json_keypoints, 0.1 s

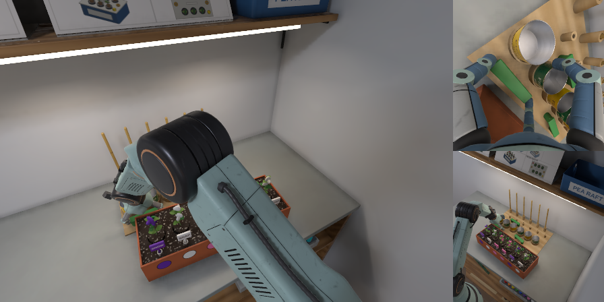R 619 210 914, 46 -1 -89, 44 -87 23, 104, tips 0 -65 147, 45 26 147, -54 32 147. Base. Camera 45 169 1574, 68 -37 -63, -48 -88 0
{"arm": {"points": [564.3, 210.2, 1021.0, 592.1, 263.5, 900.1, 646.3, 155.6, 928.7], "thumb": [0.0, -65.5, 146.7], "index": [45.0, 26.0, 147.0], "middle": [-53.7, 32.4, 146.6]}, "base": [0.0, 0.0, 0.000]}

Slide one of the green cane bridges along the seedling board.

{"arm": {"points": [564.1, 210.1, 1018.7, 595.5, 256.4, 899.6, 642.6, 162.6, 924.4], "thumb": [0.0, -59.4, 147.5], "index": [43.8, 25.1, 147.0], "middle": [-47.3, 24.4, 147.5]}}
